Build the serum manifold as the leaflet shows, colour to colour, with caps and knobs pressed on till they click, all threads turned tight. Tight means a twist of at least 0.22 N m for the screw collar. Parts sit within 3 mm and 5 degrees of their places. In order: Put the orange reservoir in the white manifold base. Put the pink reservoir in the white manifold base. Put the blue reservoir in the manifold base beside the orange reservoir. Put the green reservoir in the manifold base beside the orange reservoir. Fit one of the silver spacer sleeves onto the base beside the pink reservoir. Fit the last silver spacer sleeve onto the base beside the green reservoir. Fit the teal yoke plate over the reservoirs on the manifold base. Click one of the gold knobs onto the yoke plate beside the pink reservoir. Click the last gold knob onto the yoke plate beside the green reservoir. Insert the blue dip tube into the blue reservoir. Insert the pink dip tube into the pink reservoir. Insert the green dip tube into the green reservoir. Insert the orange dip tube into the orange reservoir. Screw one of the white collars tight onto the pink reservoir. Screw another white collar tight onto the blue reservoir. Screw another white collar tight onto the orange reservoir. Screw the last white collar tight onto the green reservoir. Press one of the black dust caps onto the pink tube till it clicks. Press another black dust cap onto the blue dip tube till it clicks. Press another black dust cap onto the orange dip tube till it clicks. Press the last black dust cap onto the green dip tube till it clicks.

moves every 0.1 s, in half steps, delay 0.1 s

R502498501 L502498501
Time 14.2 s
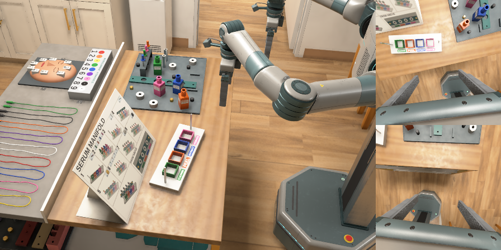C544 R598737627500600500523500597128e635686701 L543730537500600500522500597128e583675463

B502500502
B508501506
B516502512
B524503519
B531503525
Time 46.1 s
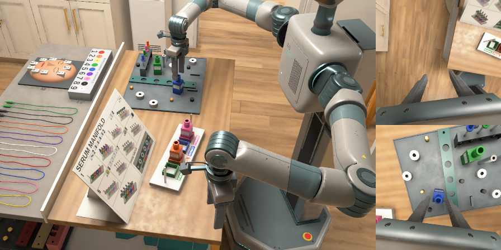C544 R497769620500600500543500590056e540703693 L525730402500600500482500598071e606682389

R502550501
R504538501
R502522501
R502510501499498502479
hold
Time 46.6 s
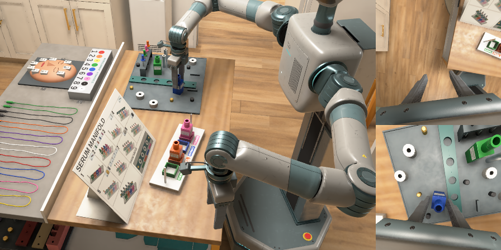C544 R496782620500600500543500590056e540707692 L525730402500600500482500598071e606682389

R502498501
R501498503500500500500
hold
R501498503500500500494
hold
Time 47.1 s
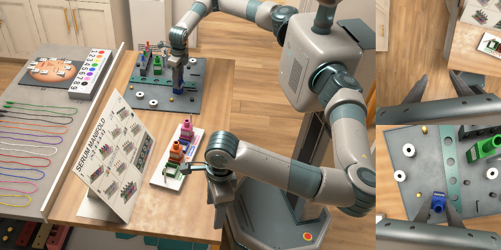C544 R496782620500600500543500590040e540707692 L525730402500600500482500598071e606682389

hold
R504480489
R505462472
R505440439500498500500
R506428410
R507424387500496500500
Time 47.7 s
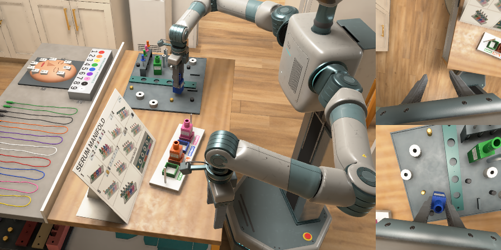C544 R497777614499600500542500591040e538706690 L525730402500600500482500598071e606682389

R508426377500496500500
R510430371e414478396
R511434369498496499500e417474391
R512436367498496499500
R512440367498494499500
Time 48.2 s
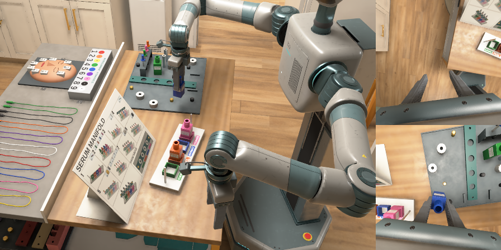C544 R498763589499600500540500592040e522702673 L524730402500600500482500598071e606682389

R510444365
R511448363500494500500
R509450362
R511456361500494500500
R511462361
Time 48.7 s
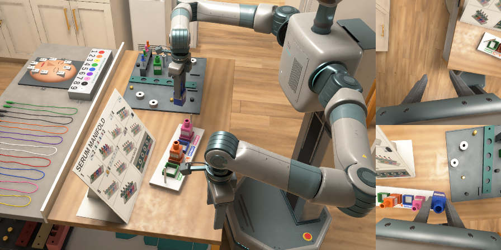C544 R499753565500600500537500593040e508698648 L524730402500600500482500598071e607682389

R512470359498496499500
R511482356498496499500
R510496358497496501500
R510528373497496501500
R510562392497496501500
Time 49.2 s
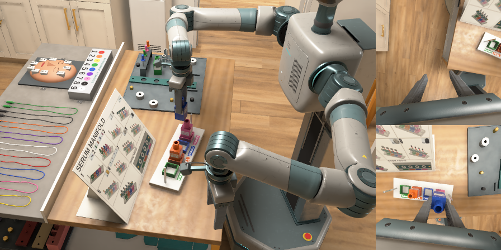C544 R500748533501600501534499594040e502694620 L525730402500600500482500598071e607682389

R508594429
R503608463
R504598489
R502574501
R503544503
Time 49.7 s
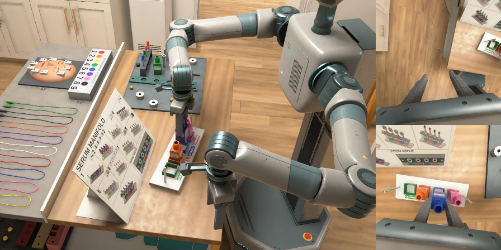C544 R501766521501600500533500594040e502704606 L524730402500600500482500598071e607682389

hold
R502506501
hold
R501498503
hold
hold
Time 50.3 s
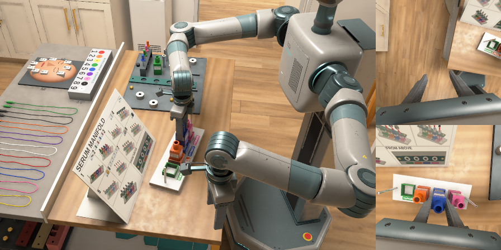C544 R501770521500600500533500594040e502707607 L525730402500600500482500598071e607682389

hold
hold
R503496505
hold
hold
R501498503
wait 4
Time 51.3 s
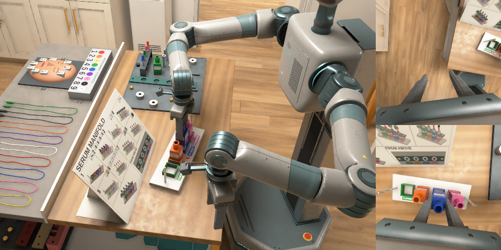C544 R501770522500600500533500594040e502707607 L525730402500600500482500598071e607682389

hold
R501508503
R499518502501498503500
R499524502
R501524503
R501526503
R503528503
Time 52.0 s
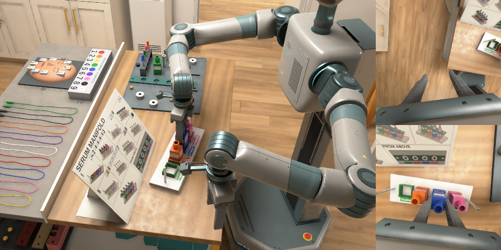C544 R501774522500600500532500595040e503709607 L525730402500600500482500598071e607682389

R501528503
R501524503
hold
hold
hold
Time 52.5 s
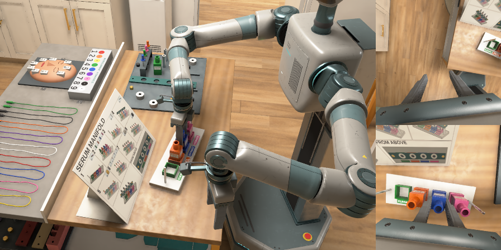C544 R501779522499600500532500595040e503712607 L525730402500600500482500598071e607682389

hold
hold
R501500503500500500511
hold
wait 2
R502486501
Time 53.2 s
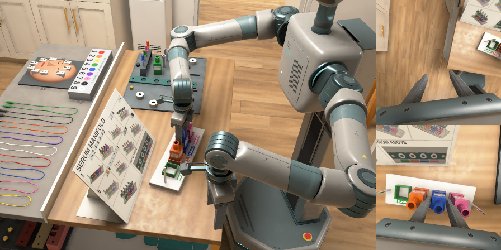C544 R501779522499600500532500595051e503712607 L525730402500600500482500598071e607682389

R502468501
R502438507
R499408516
R492396544500498500500
R484406577500496500500
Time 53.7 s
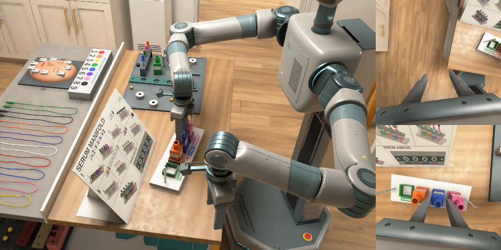C544 R501770523499600500532500595051e502708607 L524730402500600500482500598071e607682389

R477430610500492500500
R473454630500492500500
R470470637501490498500
R469482641501490498500
R469486641501490498506
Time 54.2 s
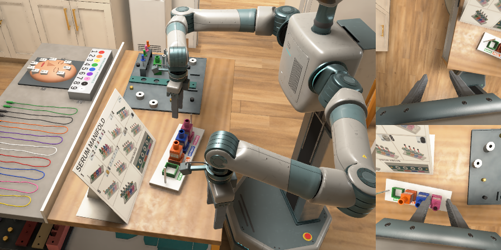C544 R496758544499600500527500596051e503700626 L524730402500600500482500598071e607682389

R471492642500492500500e534488629
R470496644500492500500e541492627
R470498644500492500500
R468500643500490500500
R469502641502490501500
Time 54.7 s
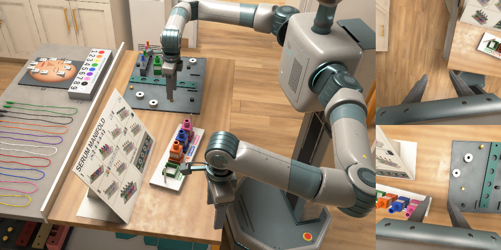C544 R489757572500600499521501598057e510698652 L525730402500600500482500598071e607682389

R469504641502490501500
R471504642502492501500
R470506644500492500500
R470508644500492500500
R468508643500490500500
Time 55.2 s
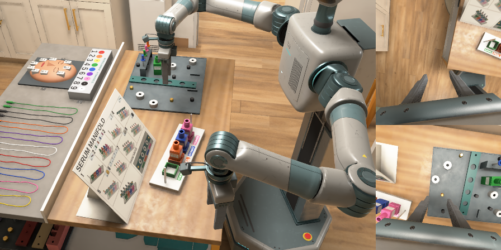C544 R483758600500600499515501599057e522698674 L525730402500600500482500598071e607682389

R469510641502490501500
R469510641502490501500e559496563
R471512642502490501500e559496559
R471512642500492500500e553492551
R471512642500492500500
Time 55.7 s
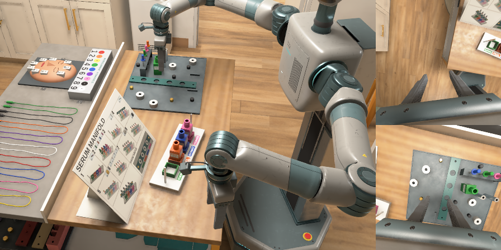C544 R477760628500600500508500600057e535698688 L524730402500600500482500598071e607682389

R470512639500492500500
R471512634502492501500
R475512616502492501500
R482508587
R490504558
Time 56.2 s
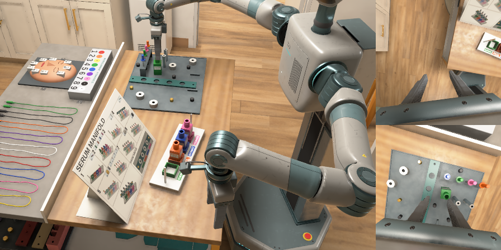C544 R471763654501600499502501600057e544698697 L525730402500600500482500598071e606682389

hold
R498500512
R501498504
hold
R502498501
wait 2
R503498499
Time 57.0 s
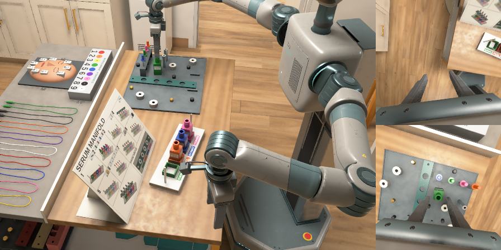C544 R470763659500600500501500600057e546698698 L524730402500600500482500598071e606682389

R501498496
hold
hold
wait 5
R502516501500498500500
R501536503
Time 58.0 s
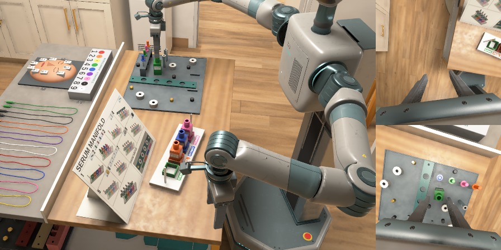C544 R470763659500600500501500600057e546698698 L524730402500600500482500598071e606682389

R501564504
R501580504
R501580503
R502568501499500502500
R502550501
